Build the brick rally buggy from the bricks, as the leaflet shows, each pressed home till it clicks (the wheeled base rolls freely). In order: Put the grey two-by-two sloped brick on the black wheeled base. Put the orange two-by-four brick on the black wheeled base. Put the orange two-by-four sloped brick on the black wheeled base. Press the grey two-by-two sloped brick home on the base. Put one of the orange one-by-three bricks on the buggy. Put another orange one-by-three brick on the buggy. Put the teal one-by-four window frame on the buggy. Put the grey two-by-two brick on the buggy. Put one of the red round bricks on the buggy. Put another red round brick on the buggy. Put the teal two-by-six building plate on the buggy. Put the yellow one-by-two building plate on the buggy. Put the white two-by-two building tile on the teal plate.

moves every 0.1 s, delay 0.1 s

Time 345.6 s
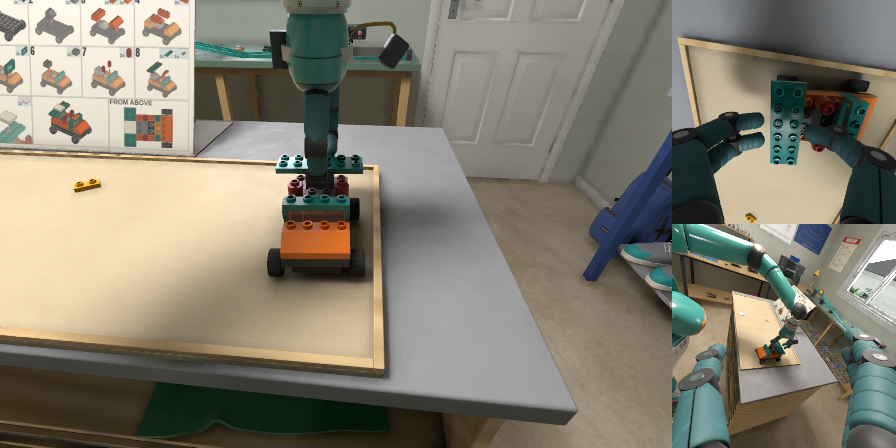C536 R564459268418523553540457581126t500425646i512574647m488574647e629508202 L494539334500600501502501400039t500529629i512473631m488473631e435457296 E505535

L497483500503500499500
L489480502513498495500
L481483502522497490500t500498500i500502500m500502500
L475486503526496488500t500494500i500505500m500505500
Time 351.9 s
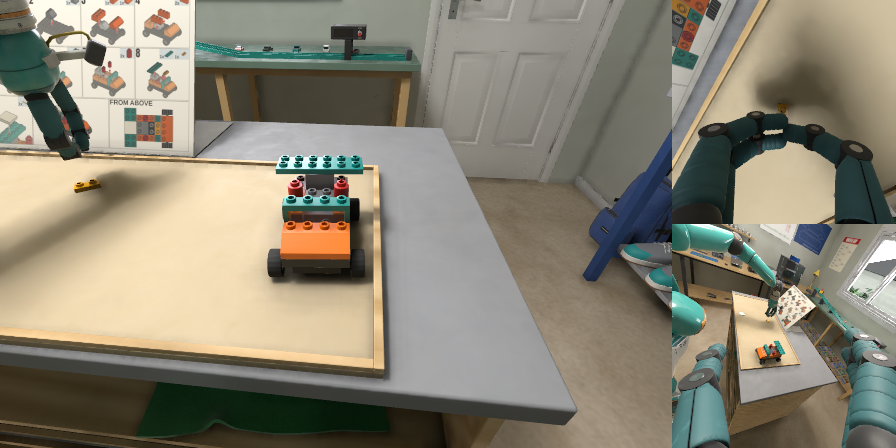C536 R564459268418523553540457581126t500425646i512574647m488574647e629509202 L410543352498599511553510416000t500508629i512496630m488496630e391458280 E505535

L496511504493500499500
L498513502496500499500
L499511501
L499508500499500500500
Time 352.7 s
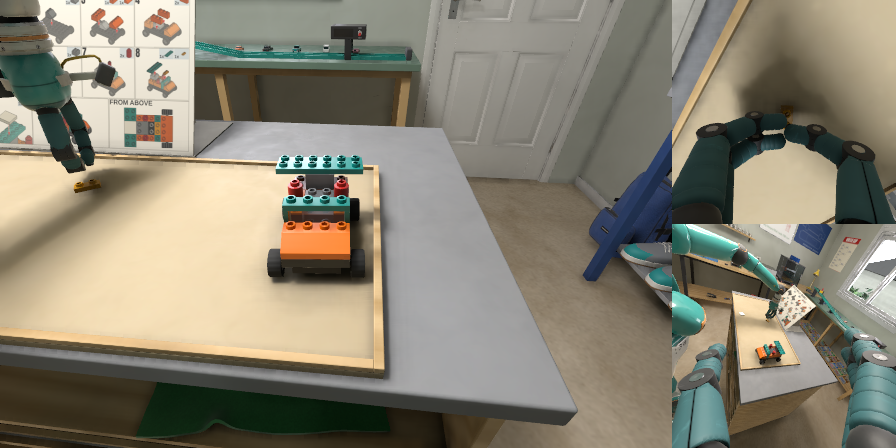C536 R564459268418523553540457581126t500425646i512574647m488574647e629508202 L408550354500600500553500416001t500511629i512493630m488493630e398466285 E505535

Lt500506500
hold
hold
L500500500
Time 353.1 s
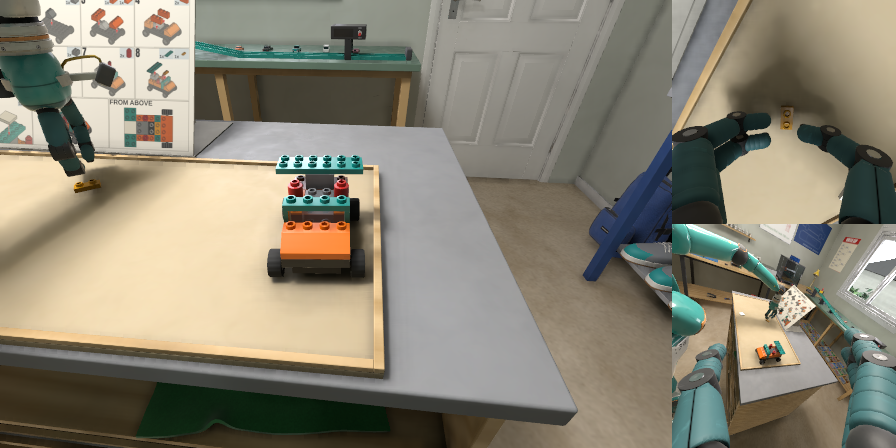C536 R564459268418523553540457581126t500425646i512574647m488574647e629508202 L408550354500600500553500416026t500522629i512479630m488479630e398466285 E505535

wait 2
L500507499500499500500
L500513498
L500515498
L500513499
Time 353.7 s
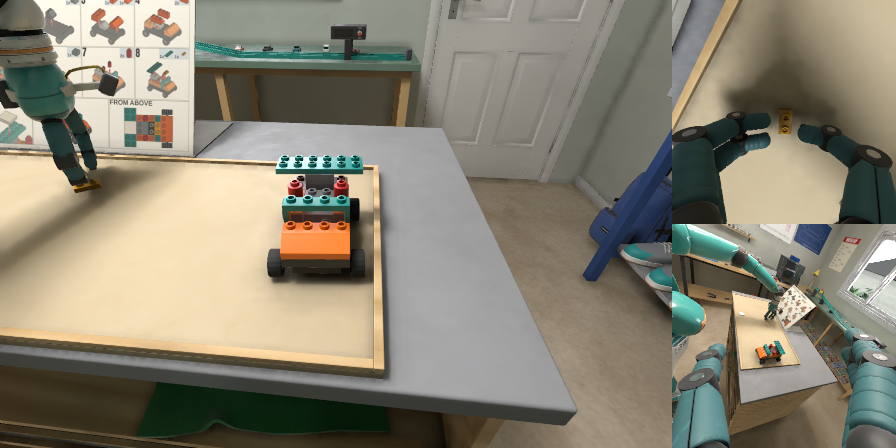C536 R564459268418523553540458581126t500425646i512574647m488574647e629508202 L408553353500600500554500416026t500522629i512479630m488479630e398467285 E505535

L500510499
L500506500
hold
L500501500
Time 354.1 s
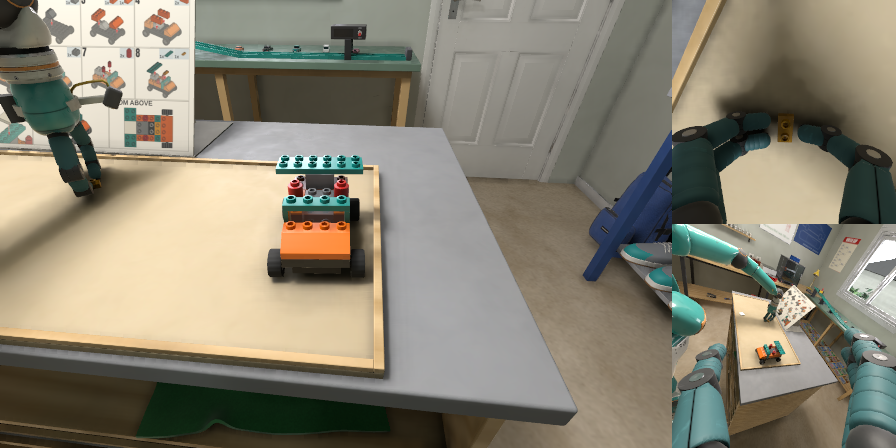C536 R564459268418523553540457581126t500425646i512574647m488574647e629508202 L408557353500600500554500416026t500522629i512479630m488479630e399470285 E505535

Lt500494500i500504500m500504500
Lt500493500i500505500m500505500
hold
Lt500497500i500505500m500505500
Lt500498500i500505500m500505500
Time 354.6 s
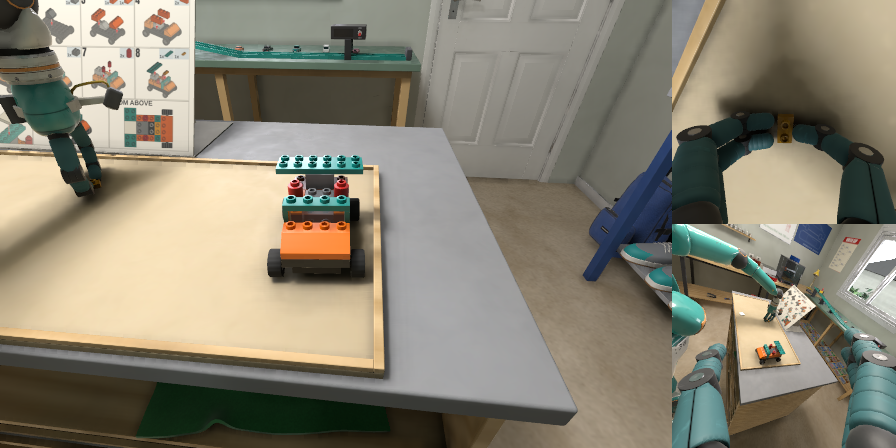C536 R564459268418523553540457581126t500425646i512574647m488574647e629508202 L408557353500600500554500416015t500516629i512483630m488484630e399470285 E505535

Lt500498500i500505500m500505500
Lt500502500i500500501m500502500
Lt500500499i500501499
Lm500500499
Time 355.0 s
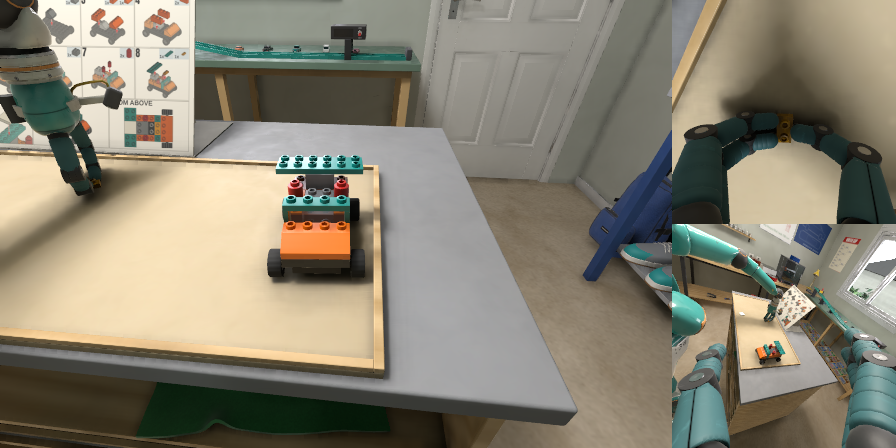C536 R564459268418523553540457581126t500425646i512574647m488574647e629509202 L407557353500600500554500416012t500516630i512486631m488487631e399470285 E505535

Lt500498499i500502499m500502499
hold
hold
L500497500
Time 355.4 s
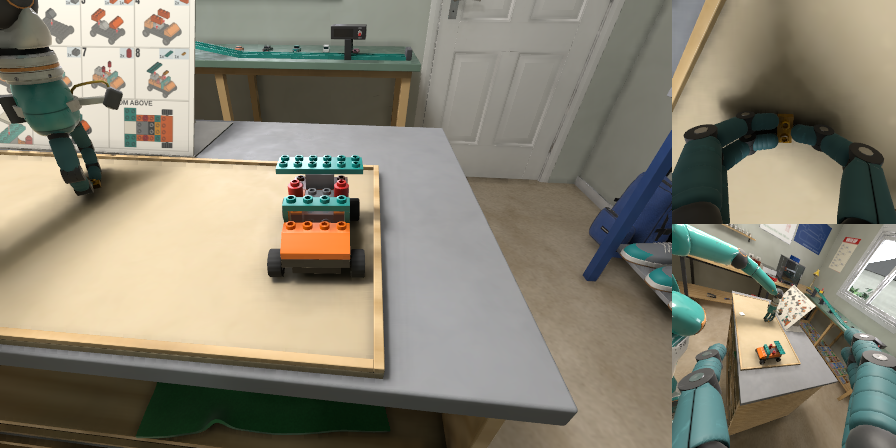C536 R564459268418523553540458581126t500425646i512574647m488574647e629509202 L407557353500600500554500416011t500515629i512487630m488487630e399470285 E505535

L500492500
L501481500502500500500
L503471499505500501500
L507469496510501503500
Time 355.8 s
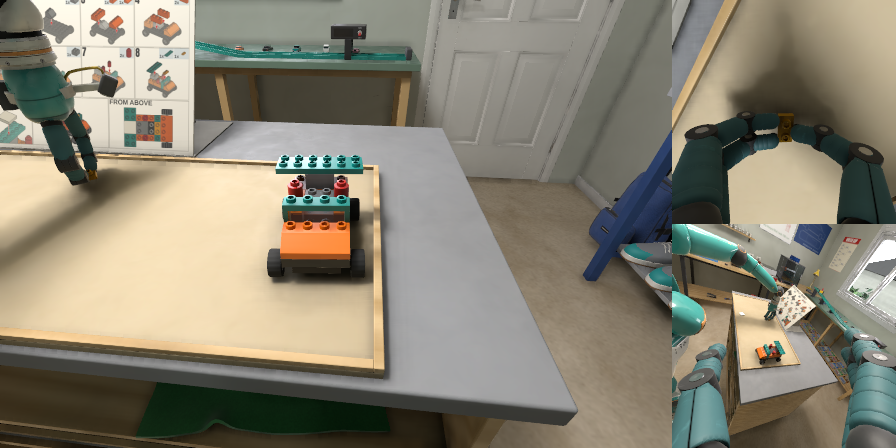C536 R564459268418523553540458581126t500425646i512574647m488574647e629508202 L408551353500600502554502416011t500515629i512487630m488488630e397467284 E505535

L513474493515502503500
L517481491518504503500
L520486489519505503500t500498500i500501500
L525489488519505502500e487482485
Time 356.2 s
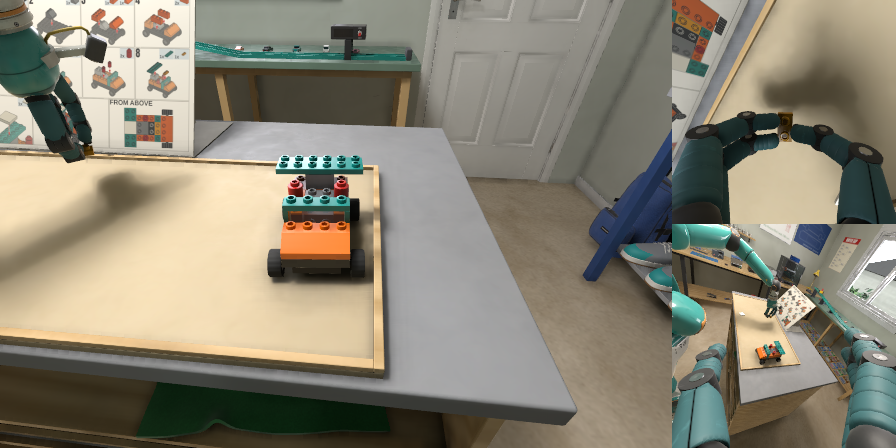C536 R564459268418523553540457581126t500425646i512574647m488574647e629509202 L414541351495597525550524417010t500515629i512488630m488488630e388455277 E505535

L528491486519505502500
L532492484519506501500m500502499
L536494483518507501500i500501500
L542495481517508500500
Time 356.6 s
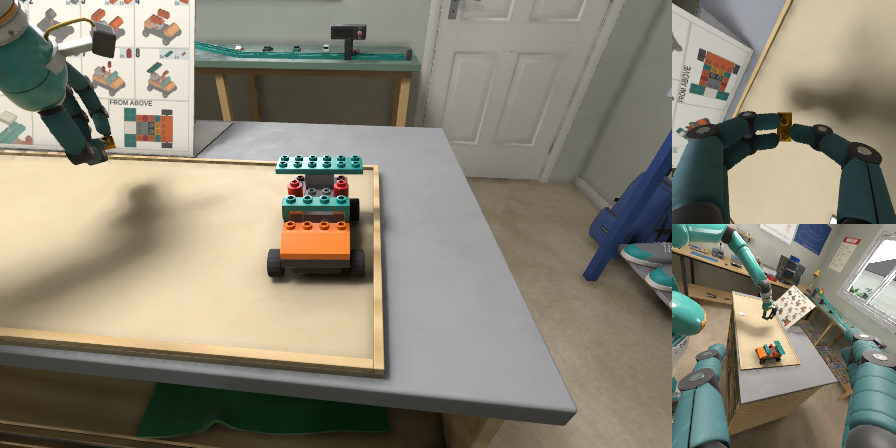C536 R564459268418523553540458581126t500425646i512574647m488574647e629509202 L426537345495586551542548423009t500514630i512489630m488488630e383450271 E505535

L547495479516509499500t500498499
L552496479511510498500
L557497479506511497500e517509517
L558497479500512497500e523503520
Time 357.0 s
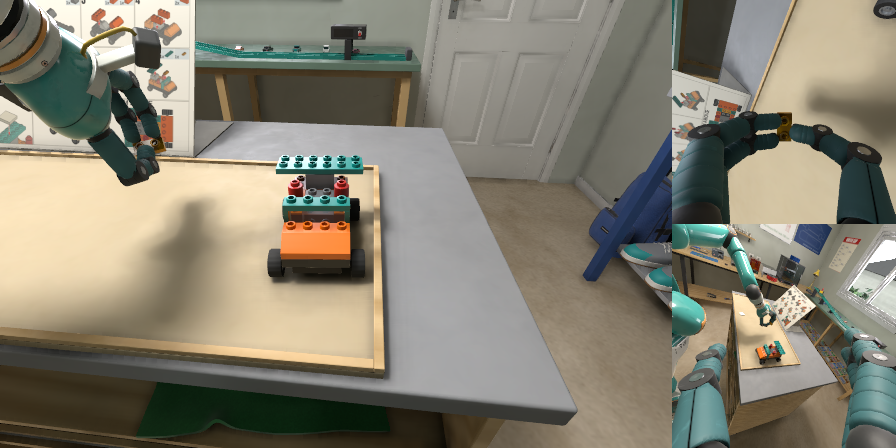C536 R564459268418523553540457581126t500425646i512574647m488574647e629509202 L451535335506574567531563428009t500514630i512489630m488488630e386456276 E505535

L555498479494512499500e527498521
L549499477489511501500e530494520
L543499477486509502500e531489518
L537500481483508504500
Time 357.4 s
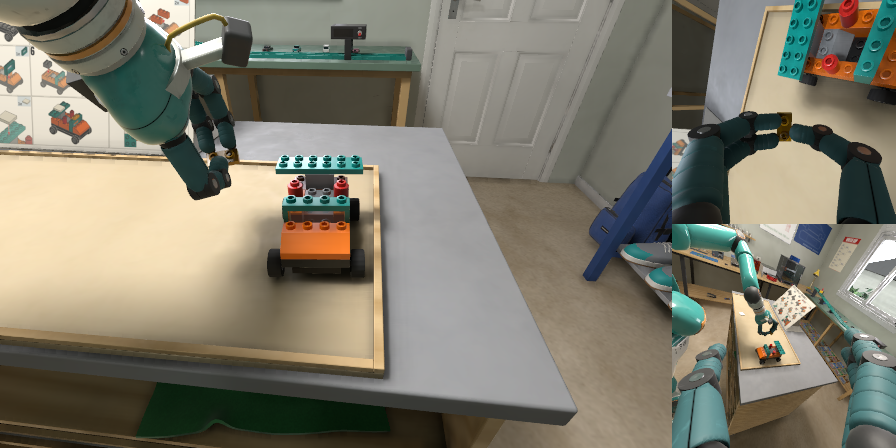C536 R564459268418523553540457581126t500425646i512574647m488574647e629509202 L471535326515581557520554418009t500514630i512489630m488488630e395455282 E505535

L533501485482507506500
L529500489482506507500
L525501491482505508500
L522501493482504508500
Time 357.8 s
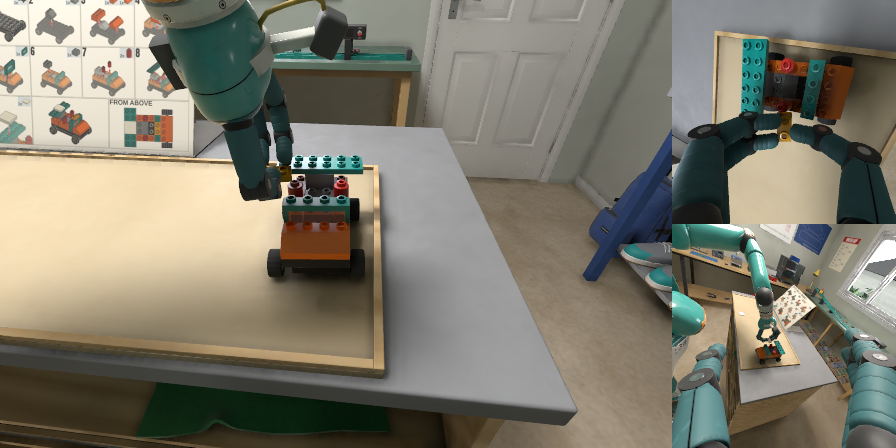C536 R564459268418523553540457581126t500425646i512574647m488574647e629508202 L485535320512594532508532405009t500514630i512489630m488488630e410449289 E505535

L519501494483504508500
L515502495485503508500
L511502496487502507500
L507503497490502505500
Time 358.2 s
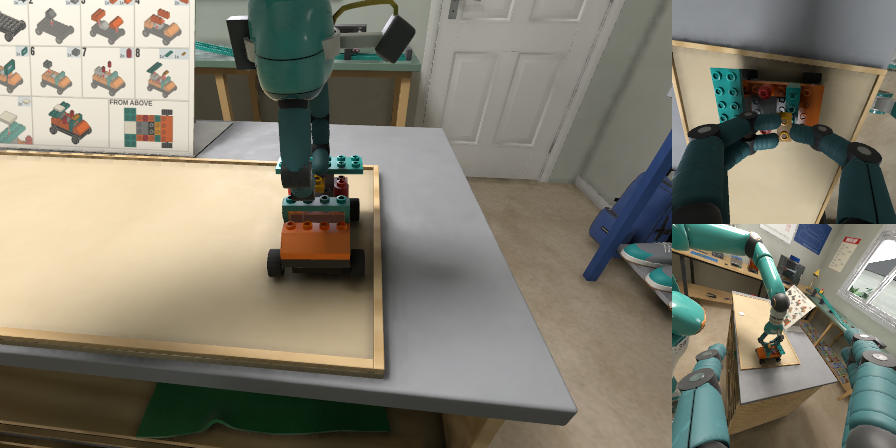C536 R564459268418523553540458581126t500425646i512574647m488574647e629508202 L493536317502600509500509400009t500514630i512489630m488488630e424449294 E505535

L504503498493501504500
L502503499496500502500
L501502500
L500502500
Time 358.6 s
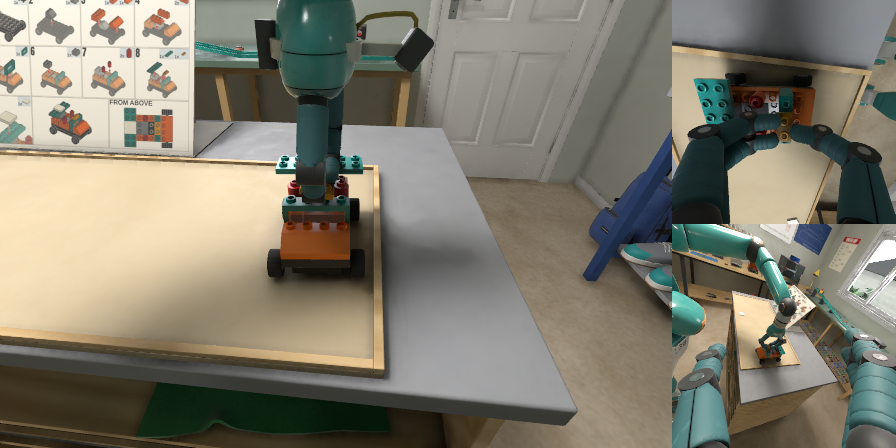C536 R564459268418523553540457581126t500425646i512574647m488574647e629508202 L495537316498600499499499400009t500514630i512489630m488488630e430452295 E505535

hold
hold
hold
hold
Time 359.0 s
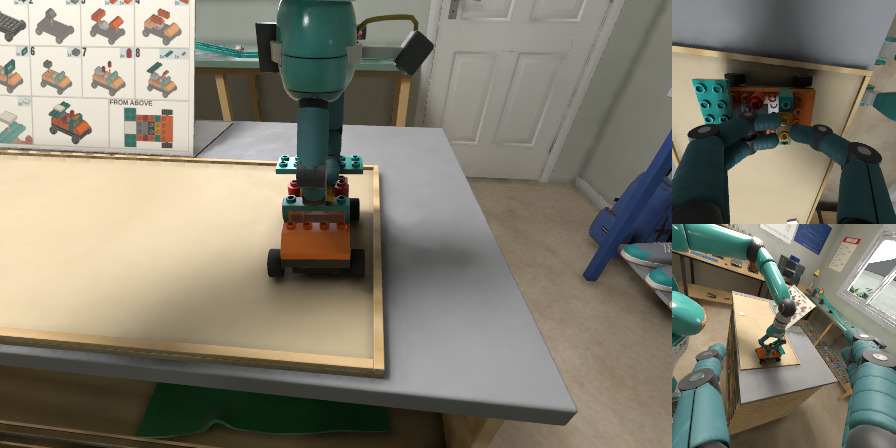C536 R564459268418523553540457581126t500425646i512574647m488574647e629508202 L495537316498600499499499400009t500514630i512489630m488488630e430452295 E505535

L498500500499502489500
L497500499499503480500
L497500499499502485500
hold
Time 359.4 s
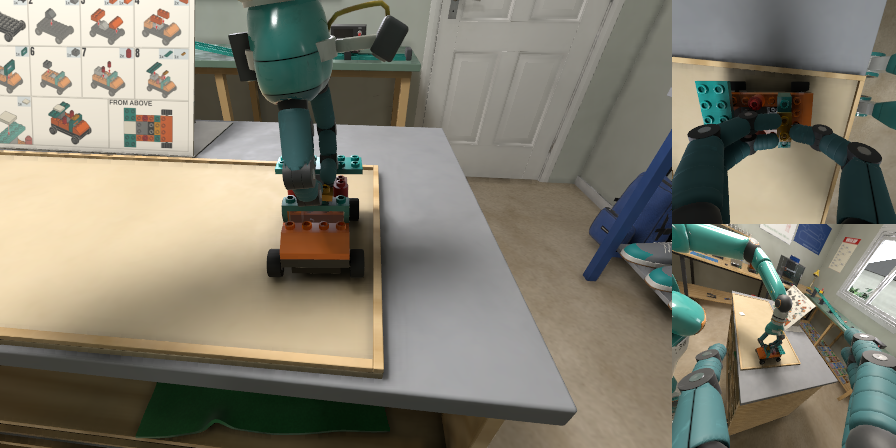C536 R564459268418523553540457581126t500425646i512574647m488574647e629509202 L494537316517599498496499400009t500514630i512489630m488488630e419455293 E505535

L501500500500500499500
hold
hold
hold
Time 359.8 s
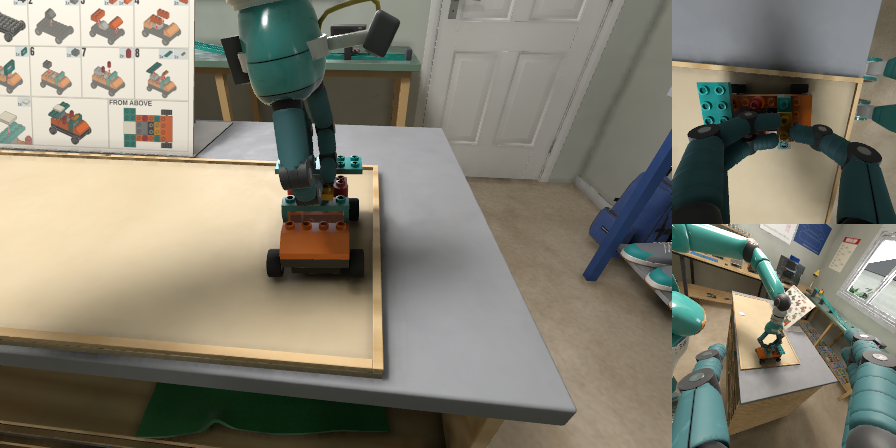C536 R564459268418523553540458581126t500425646i512574647m488574647e628509202 L494537316517598499496499400009t500514630i512489630m488488630e418455293 E505535

hold
L500501500500500498500
L499502500501500497500
L500502500
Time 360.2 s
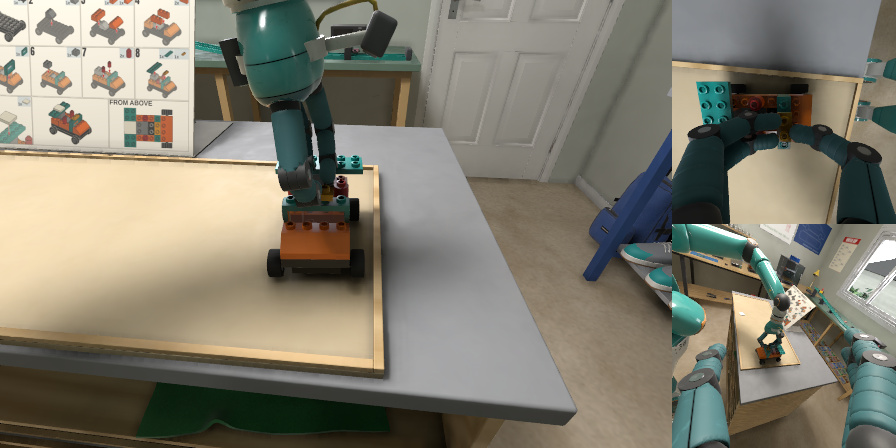C536 R564459268418523553540458581126t500425646i512574647m488574647e629508202 L494537316519598499496499400009t500514630i512489630m488488630e418456293 E505535

hold
L500501500
L498501500
L499501500
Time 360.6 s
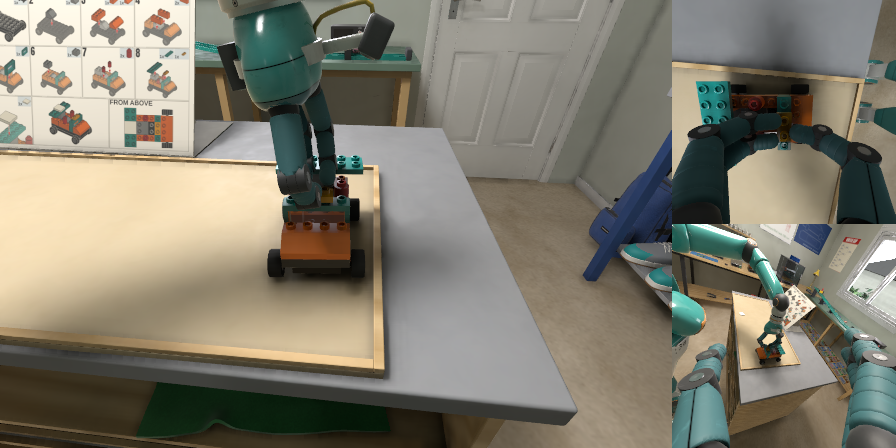C536 R564459268418523553540457581126t500425646i512574647m488574647e629509202 L494538316520598499496500400009t500514630i512489630m488487630e417456293 E505535

hold
hold
L500502500
L500503500
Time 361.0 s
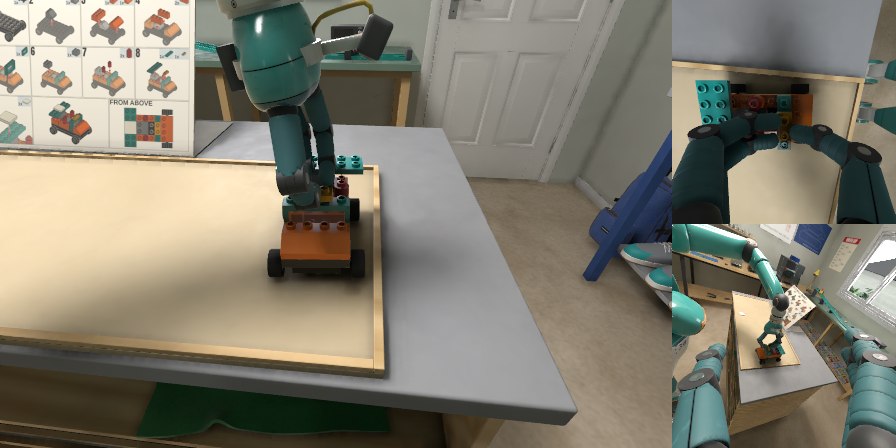C536 R564459268418523553540457581126t500425646i512574647m488574647e629509202 L494538316520598499496500400009t500514630i512489630m488487630e417456293 E505535

L500504500
L500505500
hold
L500504500
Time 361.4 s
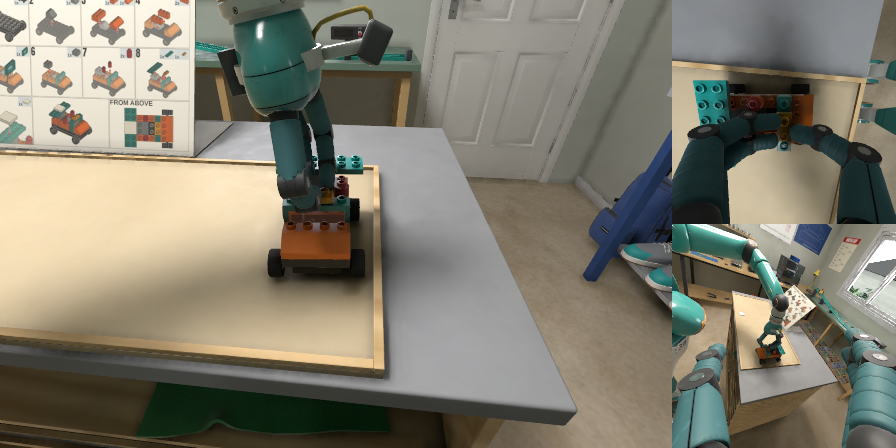C536 R564459268418523553540457581126t500425646i512574647m488574647e629509202 L494539316520598500496500400009t500514629i512489630m488487630e417457293 E505535

L500505500
hold
hold
Lt500498499m500502501
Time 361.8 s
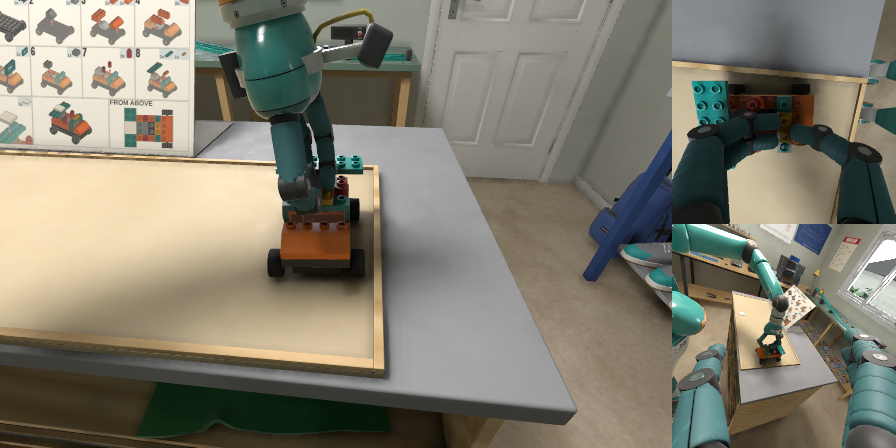C536 R564459268418523553540458581126t500425646i512574647m488574647e629509202 L494539316520598500496500400009t500514629i512489630m488487630e417457293 E505535

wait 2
L500502500
L500501500
Lt500499500m500501500
Lt500501500i500499500m500499500
Lt500502500i500498500m500498500
Lt500504500i500496500m500496500
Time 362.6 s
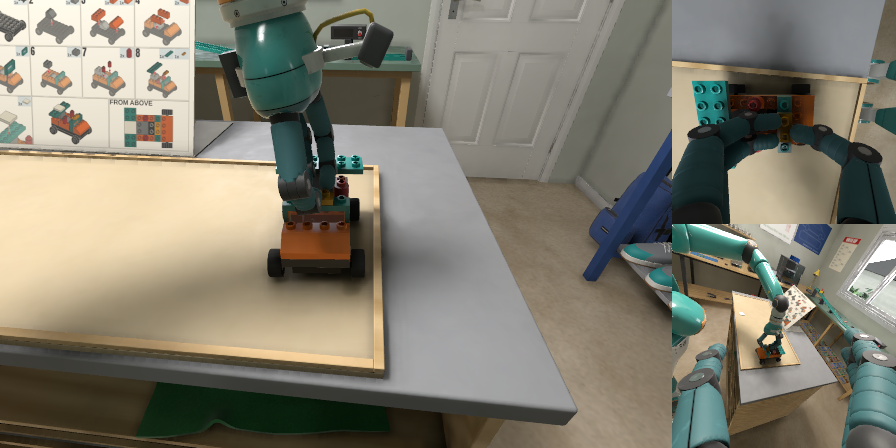C536 R564459268418523553540457581126t500425646i512574647m488574647e629508202 L494539316520598499496500400010t500515630i512489630m488487630e417457293 E505535

L500500500t500505500i500494500m500495500
Li500491501m500495500
L500500500i500491501
Lt500501500i500493501
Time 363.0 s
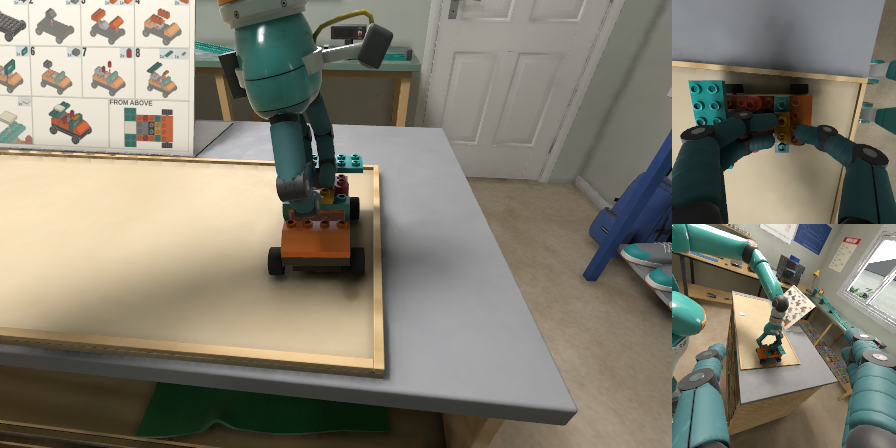C536 R564459268418523553540457581126t500425646i512574647m488574647e629508202 L494539316520598499496500400019t500519630i512484629m488483630e417457293 E505535

Li500497501
Li500501501
hold
Li500502500
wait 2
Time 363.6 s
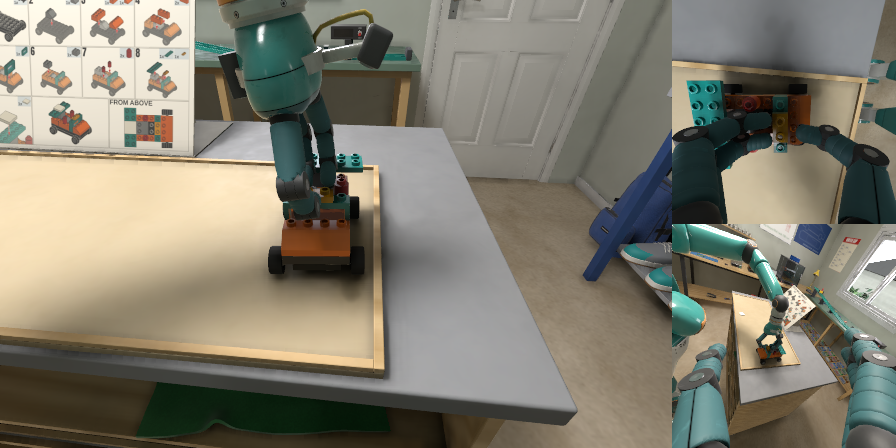C536 R564459268418523553540457581126t500425646i512574647m488574647e629508202 L494539316520598499496500400023t500521630i512480631m488481630e417457293 E505535

L496497499503499498500
L491495499507496496500
L481495498513489493500
L472497496517482489500t500504500i500497500m500496500
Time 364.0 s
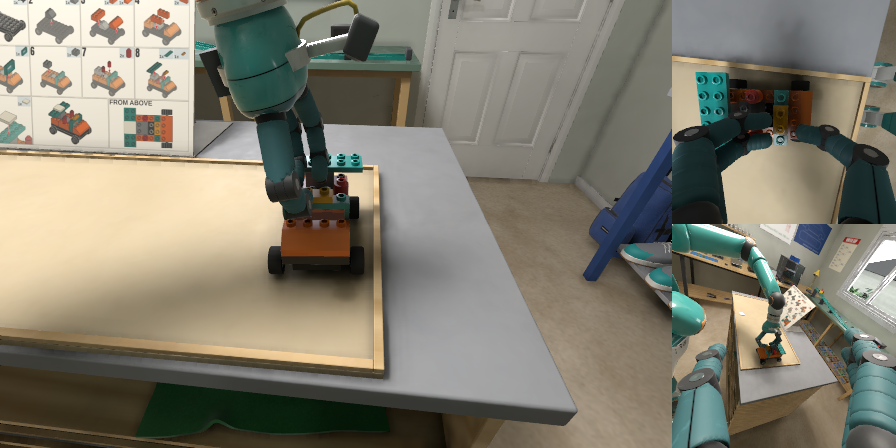C536 R564459268418523553540457581126t500425646i512574647m488574647e629508202 L491538316523597508501508400023t500520630i512480631m488481630e413456291 E505535

L464497496516477488500t500508500i500493500m500492500
L459498499512474489500t500507500i500493500
L455498507506472492500
L451500514500471494500
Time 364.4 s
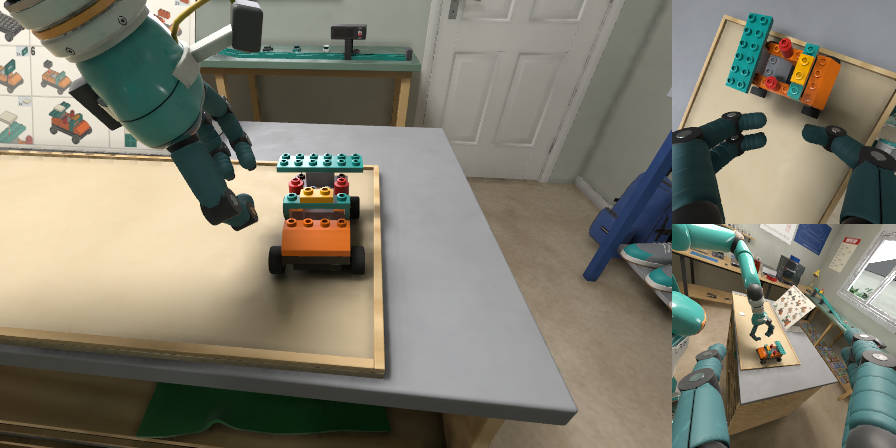C536 R564459268418523553540457581126t500425646i512574647m488574647e629509202 L475537315529588537538525411036t500527630i512474631m488474630e393456281 E505535

L448500511495472496500e474494476
L446500503492473498500
L446500499492473499500
L446501497493474499500
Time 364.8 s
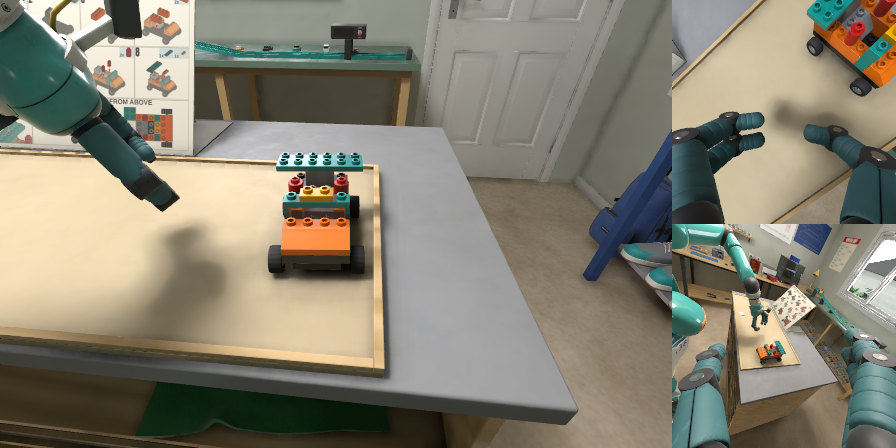C536 R564459268418523553540458581126t500425646i512574647m488574647e629508202 L452536319517590541573516433038t500528630i512473631m488473630e380454270 E505535

L446501496494473498500
L446501496496473498500
L446502494497473498500e485491472
L447503490497472498500
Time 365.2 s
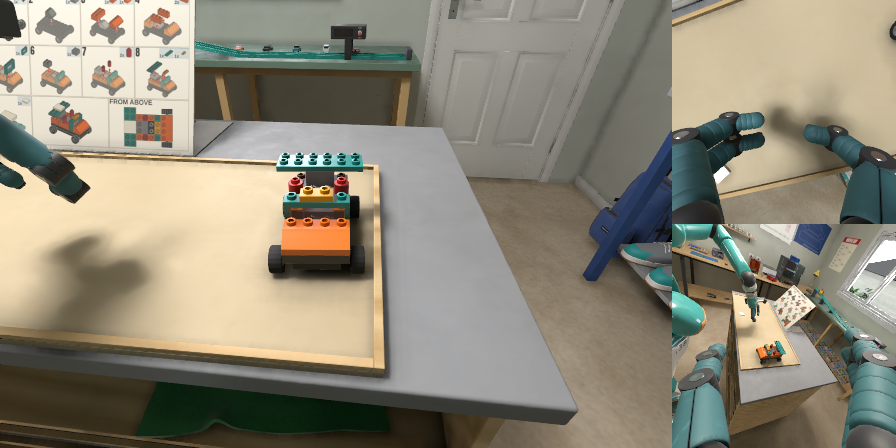C536 R564459268418523553540457581126t500425646i512574647m488574647e629508202 L427537316504593538594510467038t500528630i512473631m488473630e371451257 E505535

L451503483495472498500
L455505477492472497500
L458506482488473496500
L460509491485474495500
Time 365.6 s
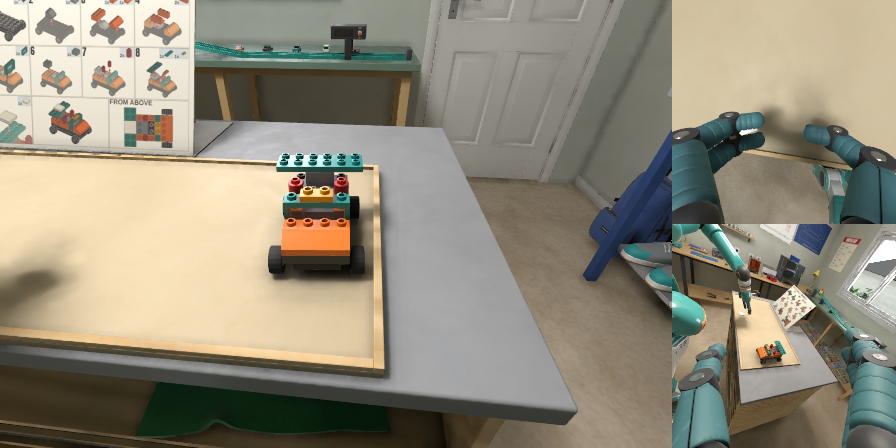C536 R564459268418523553540457581126t500425646i512574647m488574647e629508202 L406539308494596528600504508038t500528630i512473631m488473630e366448245 E505535

L465513497482478494500
L474516499482484493500
L485518500488491495500
L494518500494496498500
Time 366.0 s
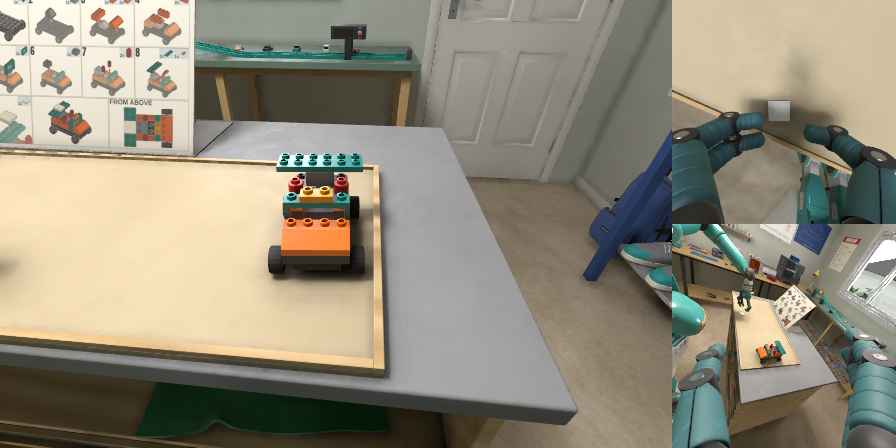C536 R564459268418523553540458581126t500425646i512574647m488574647e629508202 L393545306499600503593500536038t500528630i512473631m488473630e366449245 E505535

L498514499
L499508499
L500502500
hold
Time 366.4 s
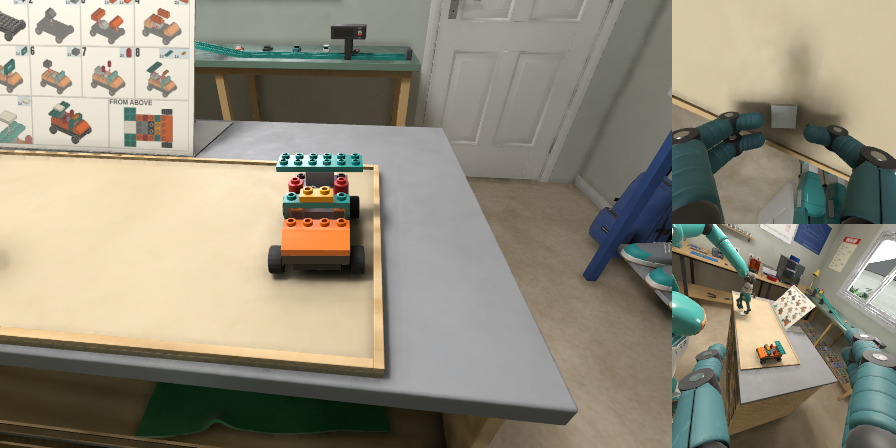C536 R564459268418523553540457581126t500425646i512574647m488574647e629508202 L392550306500600500592500538038t500528630i512473631m488473630e367452248 E505535

hold
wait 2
L500507500
L499513499500499500500
L499516499
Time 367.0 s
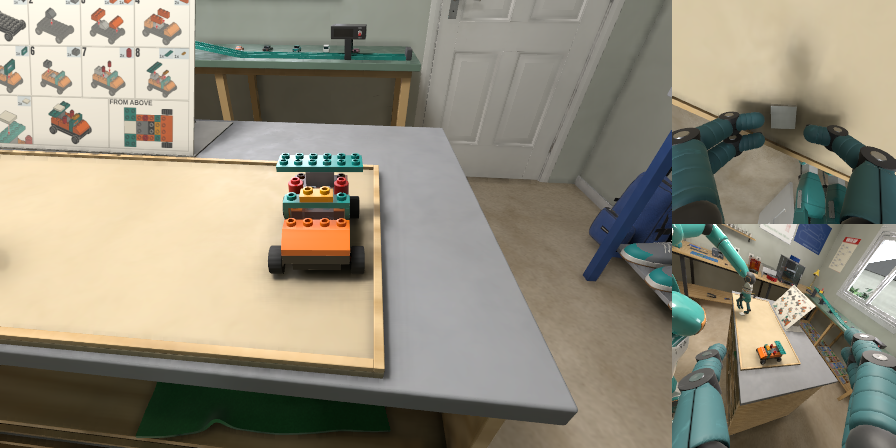C536 R564459268418523553540457581126t500425646i512574647m488574647e629508202 L392551306500600500593500538038t500528630i512473631m488473630e367452249 E505535

L500514500e502502505
L500510500
L500505500
L500504499
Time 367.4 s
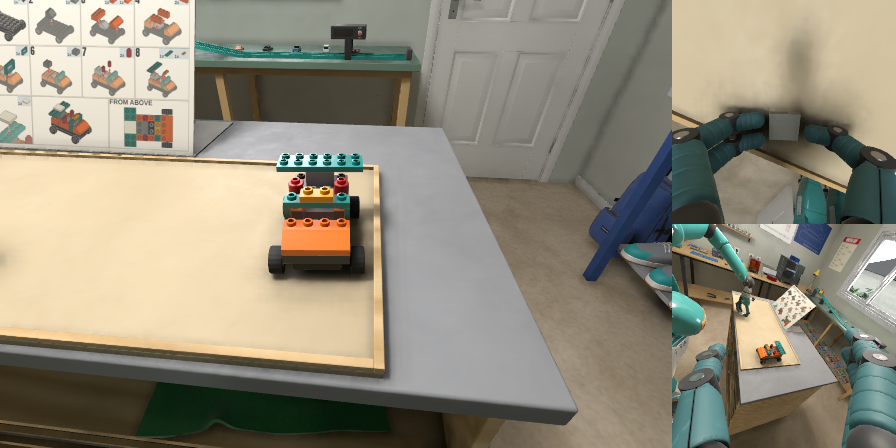C536 R564459268418523553540457581126t500425646i512574647m488574647e629508202 L392556306500600500592500539038t500528630i512473631m488473630e368454251 E505535

hold
hold
Lt500494500i500504500m500504500
Li500505500m500505500
